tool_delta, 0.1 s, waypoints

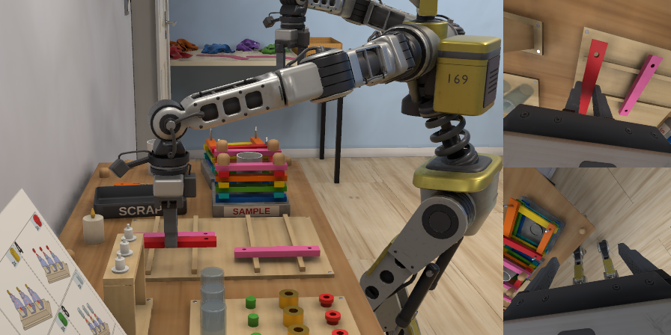R 109 266 1833, 0 100 0, 50 0 87, 110. L -136 447 1101, 0 100 0, -7 0 100, 21. Base. Camera 509, 0 28 96, 100 -1 0

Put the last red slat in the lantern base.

R500500500 L498508480500501500479 B500500499
